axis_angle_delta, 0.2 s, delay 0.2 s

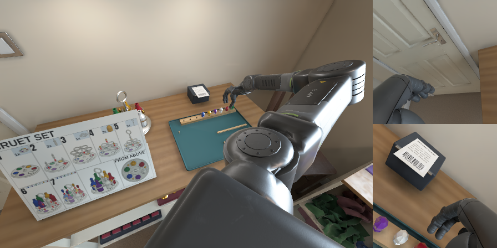R 229 -756 76, 0 0 -100, 83 -56 0, 32, tips 15 23 124, 24 71 126, 6 70 126, -10 40 66, -22 39 60. L 565 210 459, 0 0 -100, -100 0 0, 96, tips 15 12 123, 21 -106 124, 4 -106 125, -13 -107 122, -28 -104 102. Base. Head -54 46. Camera 50 -68 605, 39 -56 -73, -81 -59 2

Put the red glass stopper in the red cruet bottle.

right position: 0.1 0.1 -1.6; rotation: 0.03 0.99 0.10 0.1; thumb: 0.0 0.0 0.0; index: 0.0 0.0 0.0; middle: 0.0 0.0 0.0; ring: 0.0 0.0 0.0; little: 0.0 0.0 0.0
left position: 0.0 0.0 0.0; rotation: -0.64 0.77 -0.02 0.1
base: 0.0 0.0 0.0
